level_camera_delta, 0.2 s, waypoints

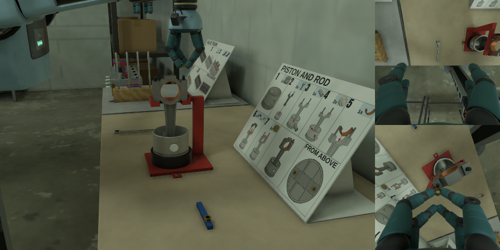R -5 131 892, 0 100 0, -96 0 29, 8, tips 19 -11 130, 19 13 130, -19 4 130, -19 -7 130. L -147 -5 1137, 0 100 0, 22 0 -98, 112, tips 19 66 131, 19 -66 131, -19 -66 131, -19 66 131. Base. Camera 416, 0 33 95, 100 0 0

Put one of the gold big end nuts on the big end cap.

R501504499500500500492t500507497i500488495m500486493r500513494 L500500500
